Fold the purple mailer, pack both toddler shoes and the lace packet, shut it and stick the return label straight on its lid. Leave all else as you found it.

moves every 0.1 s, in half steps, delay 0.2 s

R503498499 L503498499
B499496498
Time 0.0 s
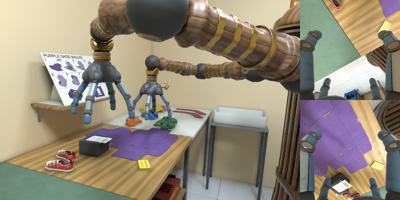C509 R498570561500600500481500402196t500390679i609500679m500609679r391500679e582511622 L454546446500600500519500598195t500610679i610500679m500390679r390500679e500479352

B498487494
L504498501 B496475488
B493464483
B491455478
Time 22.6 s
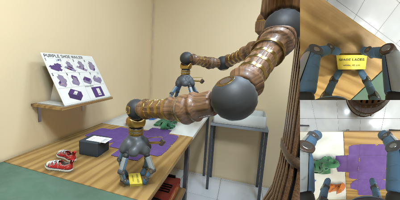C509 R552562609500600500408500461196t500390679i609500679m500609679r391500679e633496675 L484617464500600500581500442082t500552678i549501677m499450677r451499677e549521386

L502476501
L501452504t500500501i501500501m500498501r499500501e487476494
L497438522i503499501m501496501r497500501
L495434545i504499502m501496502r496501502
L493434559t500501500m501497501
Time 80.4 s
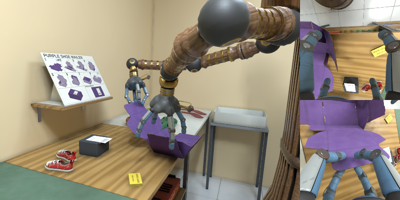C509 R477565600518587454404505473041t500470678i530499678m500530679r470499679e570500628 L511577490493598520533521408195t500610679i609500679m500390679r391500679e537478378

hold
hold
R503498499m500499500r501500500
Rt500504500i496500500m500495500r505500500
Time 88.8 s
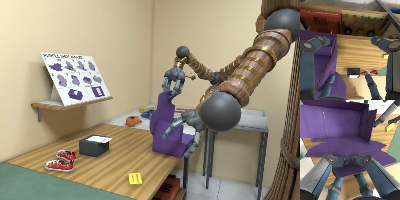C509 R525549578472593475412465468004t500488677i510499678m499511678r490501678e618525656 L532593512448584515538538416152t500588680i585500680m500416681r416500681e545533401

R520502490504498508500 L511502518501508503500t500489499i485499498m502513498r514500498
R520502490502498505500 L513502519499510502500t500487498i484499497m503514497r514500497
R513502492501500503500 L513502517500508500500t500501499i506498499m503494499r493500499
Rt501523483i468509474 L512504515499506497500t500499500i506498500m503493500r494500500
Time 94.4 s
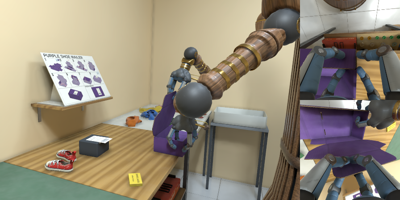C509 R530549576465591479415459466003t500489677i511499678m500511678r490501678e623528656 L539608532491598516532518407049t500537673i534502672m501469671r463503673e530528418

Rt502523484 L505510491506500502500t500498500i492498499m499504501r510497498
Rt502523484 L505508491506502502500t500485493i476499489m499523490r525498489
Rt502523484i471513478 L505508491506502502500t500489495i482500493m499519492r519499493
Rt502522484 L504506493506500502500t500492497i483499493m499516493r520498492
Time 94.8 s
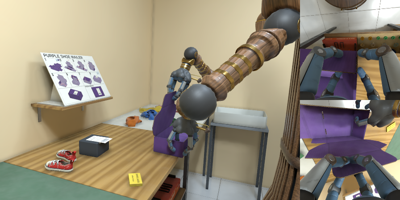C509 R530549576465591479415459467003t500489677i511499678m500511678r490501678e623528656 L540610530490597521531523408050t500536675i534501675m501467675r462502676e533529413

Rt502522484m498459465 L504504493506500502500t500496499
Rt502522484 L504504493508502503500t500496499i488499494m499509496r515498493
Rt502522484 L504504493507502504500t500497499i489498494m499508496r514497493
Rt502522484 L506506494507500504500i488498494m499509495r515497493
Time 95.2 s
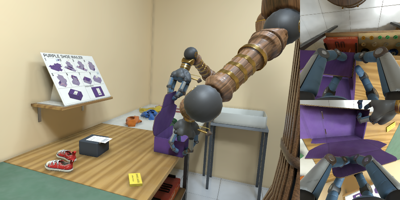C509 R530549576465591479415459466003t500489677i511499678m500511678r490501678e623528656 L540611528489596525531527409032t500529672i527502672m501477671r470503673e536529409

Rt502522484 L507506492507500504500t500498499m498511494r515497493
Rt502522484 L505504491506502502500t500498498i488498494r515497492
Rt502522484i472513479r539496467 L505504491504502501500t500497499i489498494m498513493r516497492
Rt502522484 L505504491506500502500t500497498i488498493m498514492r516496491
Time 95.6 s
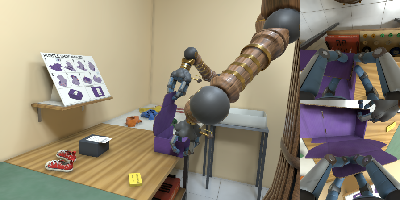C509 R530549576465591479415459466003t500489677i510500678m499511678r490501678e623528656 L541612527486594530528533410030t500526671i523502671m502477671r472504672e540529404

Rt502522484 L505504491506500502500i487498493m498515491r517496491
Rt502522484 L506504489506502502500t500497498i487498492m498516490r517496490
Rt502522484 L505502491506502502500i486498492m498517490r518496490
Rt502522484 L504502493m498518489r518496490
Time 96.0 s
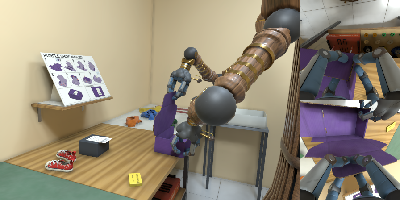C509 R530549576465591479415459467003t500489677i510500678m499511678r490501678e623528656 L541612526484593534527537411028t500524669i522502670m502476671r473504672e542529401

Rt502522484i470513478 Lt500498499
Rt502522484i471513478
Rt502522484 Lm497518489
Rt502522484
Rt503522484
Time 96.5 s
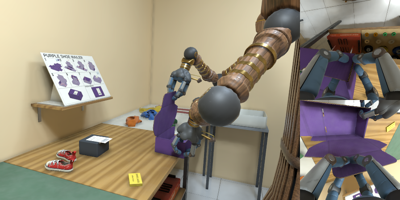C509 R530549575465591479415459467003t500489677i510500678m499511678r490501678e623528656 L542612525484592536527539412027t500523669i521503670m503476671r475505671e543529398

Rt503522484
Rt503522484
Rt503522484
Rt503522484
Rt503522484
Rt503522484
Rt503522484
Rt503522484
Rt503522484m499458464
Rt503522484
Rt503522484
Rt503522484
Rt503522484
Rt503522484
Rt503522484
Rt503522484
Rt503522484
Rt503522484
Rt503522484
Rt503522484 L501500498503500497500
Rt503522484 L501500498508500496500
Rt503522484 L501500498510500497500
Rt503522484 L503500499510500497500
Rt503522484 L503500499510500497500
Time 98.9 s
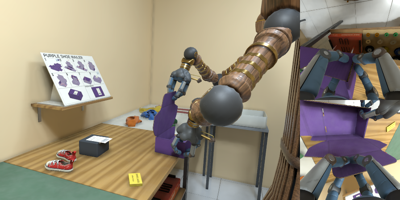C509 R530549576465591479415459467003t500489677i510500678m499511678r490501678e623528656 L542612525485591539527541413027t500523669i521504670m503476671r475505671e544528396

Rt503522484 L501498498508500494500
Rt503522484 L501498498508500494500r516495491
Rt503522484i470513477 L500498500510500497500
Rt503522484 L503498499507500498500
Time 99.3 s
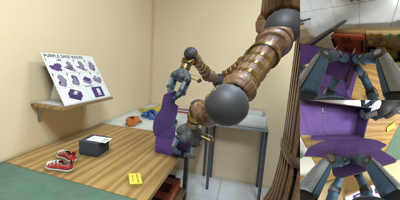C509 R530549576465591479415459467003t500489677i510500678m499511678r490501678e623528656 L542612525488589544529545416027t500523669i521504670m504477671r476505671e547527393

Rt503522484
Rt503522484 L502498501
Rt503522484
Rt503522484r539497467
Rt503522484
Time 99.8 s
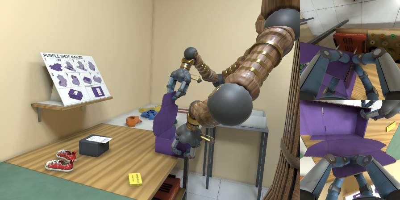C509 R530549575465591479415459467003t500489677i510500678m499511678r490501678e623528656 L542612525489588546529547417026t500522669i520505669m504476672r476505670e548526391

Rt503522484
Rt503522484
Rt503522484
Rt503522484
Rt503522484m499458463
Rt503522484
Rt503522484
Rt503522484 L504498501
Rt503522484
Rt503522484
Rt503522484i471512478
Rt503522484
Rt503522484 Lt500501501i491496495m496515491r513496493
Rt503522484i470512477 Lt500508505i502496502m496502499r502496501
Rt503522484 Lt500516509i516496508m496488506r488496507
Rt503522484i471512478 Lt500517509i522496509m496482507r482496508
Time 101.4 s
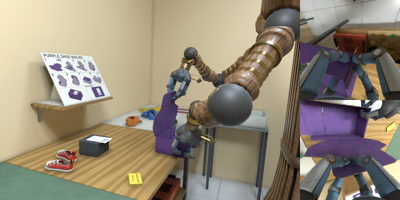C509 R530549576465591479415459467003t500489677i510500678m499511678r490501678e623528656 L542612525489588546529548417027t500523669i520504669m504476672r476505670e548526391

Rt503522484 Li520498508m496481507r480496508
Rt503522484 Lt500505502i510499503m497486504r486496504
Rt503522484i470512477 L499500502494500498500m497491502r496498501
Rt503522484 L499502508483500494500r501499500
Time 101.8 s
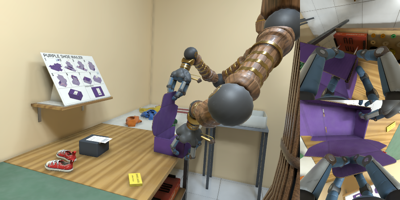C509 R530549575465591479415459467003t500489677i510500678m499511678r490501678e623528656 L542612525489588547529548417063t500541679i540500679m501458679r458501679e548526391

Rt503522484 L498504512476500490500m498498500r503500499
Rt503522484 L499504515474500489500m499501499
Rt503522484r539497468 L500502513474502491500m499503499
Rt503522484 L502504513474502491500m500504499
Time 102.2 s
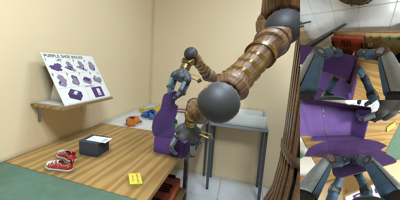C509 R530549575465591479415459467003t500489677i510500678m499511678r490501678e623528656 L541613526494593535532535412070t500541679i541500679m499452680r457500679e538525402

Rt503522484 L502504511479500493500m500504499r502499500
Rt503522484i471512478 Lm500505499r502498500
Rt503522484 Lt500498499i497500499m500504499r503498499
Rt503522485 L505500498t500492497i489500496m501512496r511498496
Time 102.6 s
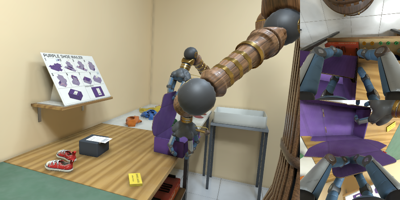C509 R530549576465591479415459467003t500489677i510500678m499511678r490501678e623528656 L541613528500598520533519407067t500541679i541500679m499455679r457502679e530525413

Rt503522484i470512477 L506500496t500485495i479500492m501521492r521498492
Rt503522484i471512478 L504500495502502501500t500478490i470500485m500533484r532498484
Rt503522484i472512479 L504500495t500484493i476500488m499525488r527498487
Rt503522485 L504498495502500501500t500489494i479499488m499519490r524498487
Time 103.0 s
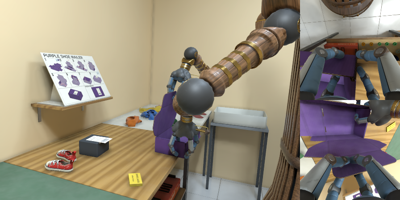C509 R530549576465591479415459467003t500489677i510500678m499511678r490501678e623528656 L542614528500598520533519407044t500531675i531501675m501467675r465502676e531525412

Rt503522485 L504498495t500491495i483498490m497519490r523496487
Rt503522484i471512478 L504498495501500503500t500492495i484498490m497519489r522495487
Rt504522484 L502498494504500501500m496519489
Rt504522484 L502498494i489497493
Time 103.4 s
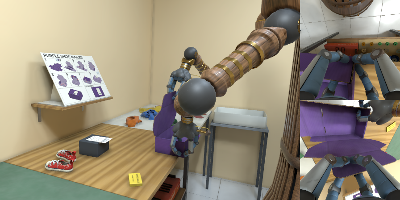C509 R530549576465591479415459466003t500489677i510500678m499511678r490501678e623528656 L542614527499598521532520407025t500520670i517503669m504476672r475506672e532525410

Rt504522484i470512477 L504498495502500501500
Rt504522484 L503500497504500501500
Rt504522485i470512478 L503500497
Rt504522485i471512478 L504498495504500499500
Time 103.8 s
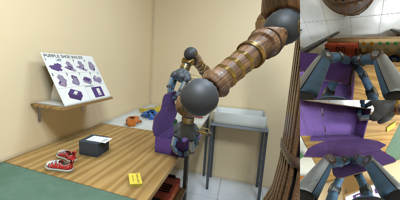C509 R530549576465591479415459467003t500489677i510500678m499511678r490501678e623528656 L543614526498597523532522408022t500518669i515504668m505477671r476507672e533525408

Rt504522485 L502498494
Rt504522485 L502498494504502501500
Rt504522484i470512478 L504498495504502501500r518493489
Rt504522484 L504498495504500501500
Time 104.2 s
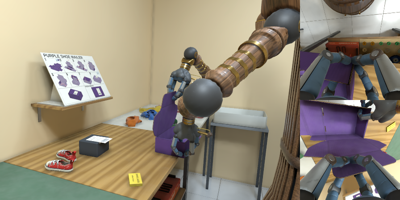C509 R530549576465591479415459467003t500489677i510500678m499511678r490501678e623528656 L543614525498597525532525408021t500517668i513504667m505476671r478507671e535524405

Rt504522484 Lt500498499
Rt504522484i471512478m499457462 L503498499i492496495
Rt504522484
Rt504522484
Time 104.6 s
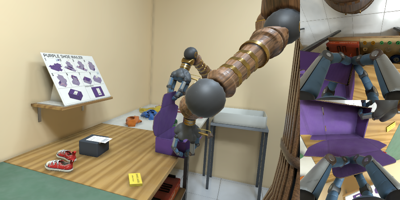C509 R530549575465591479415459467003t500489677i510500678m499511678r490501678e623528656 L543614524497596527531527409021t500517668i513504667m505476672r479508670e536524404

Rt504522484
Rt504522484i472512479
Rt504522484
Rt504522484i471512478
Rt504522484
Rt504522484 L502500501500500500500
Rt504522484i472512479 L502504501495500502500
Rt504522484 L502506501492500506500
Rt504522484 L504506501490500505500r517492490
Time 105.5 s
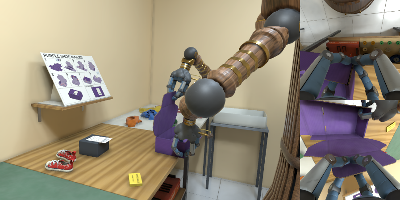C509 R530549575465591479415459467003t500489677i510500678m499511678r490501678e623528656 L543614524497597525531525408021t500517669i513504667m505476671r479508670e535525405

Rt504522484 L504510501490500505500
Rt504522484 L502514501490500505500
Rt504522484 L502516501488500504500
Rt504522484 L502520501488500504500i493496496
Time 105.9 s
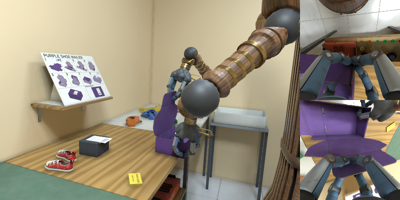C509 R530549575465591479415459467003t500489677i510500678m499511678r490501678e623528656 L543615524492598519530520407020t500517669i512504666m506477671r479508670e532526410

Rt504522484r538498468
Rt504522484 L501518498503498497500m493516491
Rt504522484 L499516496509498492500
Rt504522484 L499514496511500491500
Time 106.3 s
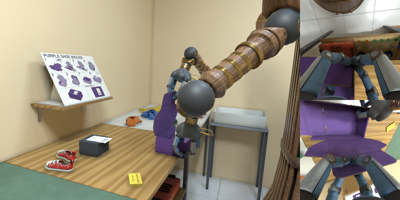C509 R530549576465591479415459467003t500489677i510500678m499511678r490501678e623528656 L543615525490598515529517406019t500517668i512504665m507478670r479509670e531526414

Rt504522484 L499514496511500493500
Rt504522484 L499514496511500493500
Rt504522484m500457462 L499512496513500492500r515491492e513494473
Rt504522484 L499512497513500492500m492517491
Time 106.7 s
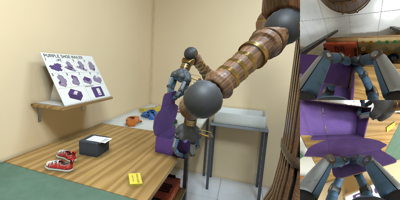C509 R530549575465591479415459467003t500489677i510500678m499511678r490501678e623528656 L543616524495597524530525408019t500516668i512504666m508477670r480509669e534526407

Rt504522484 L501512498513500492500
Rt504522485 L499510497513500492500
Rt504522485i473512480 L499508497510500495500
Rt504522485 Lr514491493
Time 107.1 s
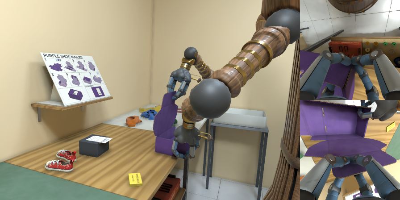C509 R530549575465591479415459467003t500489677i510500678m499511678r490501678e623528656 L543616524500594534532532411020t500516668i512503666m508477671r480509668e538524400

Rt504522484i472512479
Rt504522484 Lm491518489
Rt504522484
Rt504522484
Rt504522484
Rt504522484
Rt504522484
Rt504522484 L500508500503500497500
Rt504522484 L501504498506500496500
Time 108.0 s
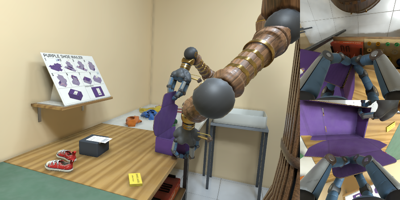C509 R530549575465591479415459467003t500489677i510500678m499511678r490501678e623528656 L543616524501593536532534412020t500516668i512503666m509476671r481509668e539524398

Rt504522485i472512480 L501502498506498496500
Rt504522484i472512479 L501500498508498496500
Rt504522484 L501498498508500496500
Rt504522484i471511478 L501498498508500494500
